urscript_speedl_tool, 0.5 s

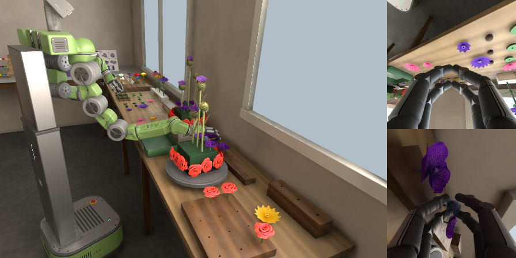R 161 596 1239, 94 34 9, 34 -94 4, 10, tips 18 -11 147, 18 15 147, -18 11 147, -18 -8 147. L -540 518 1849, 58 81 -10, 9 5 99, 0, tips 19 8 146, 18 -5 146, -18 -6 146, -18 7 145. Base. Camera 1530, 2 40 92, 100 -4 0

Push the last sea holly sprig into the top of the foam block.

speedl(in_tool([-0.001, 0.051, -0.019, 0.00, 0.00, 0.00]), a=5) # right
rq_move(255) # right
set_thumb([0.000, 0.012, -0.005]) # right
set_index([0.000, -0.022, -0.008]) # right
set_middle([0.000, -0.021, -0.010]) # right
set_ring([0.000, 0.021, -0.010]) # right
speedl(in_tool([0.000, 0.000, 0.000, 0.00, 0.00, 0.00]), a=5) # left
rq_move(255) # left
set_thumb([0.000, 0.000, 0.000]) # left
set_index([0.000, 0.000, 0.000]) # left
set_middle([0.000, 0.000, 0.000]) # left
set_ring([0.000, 0.000, 0.000]) # left
set_base([0.000, 0.000, 0.000])
